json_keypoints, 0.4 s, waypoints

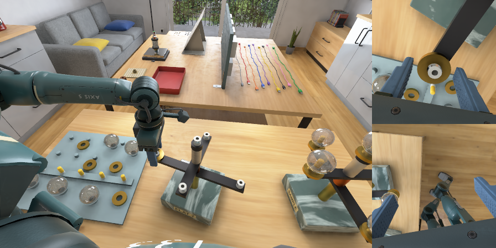R 330 -441 371, -1 -1 -100, -78 -62 1, 110. L 365 280 146, 0 -1 -100, -92 -39 1, 58. Base. Head 28 42. Camera 103 39 575, 66 35 -67, 47 -88 0
{"right": {"points": [331.5, -439.8, 490.8, 381.0, -400.3, 369.9, 279.0, -480.9, 371.8]}, "left": {"points": [365.4, 280.3, 266.4, 329.0, 264.1, 146.7, 400.9, 295.0, 146.2]}, "base": [0.0, 0.0, 0.000], "head": [0.488, 0.735]}

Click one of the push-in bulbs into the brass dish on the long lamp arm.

{"left": {"points": [359.0, 292.9, 299.1, 322.7, 276.6, 179.3, 394.5, 307.5, 178.8]}, "base": [0.1, -0.1, 0.000]}
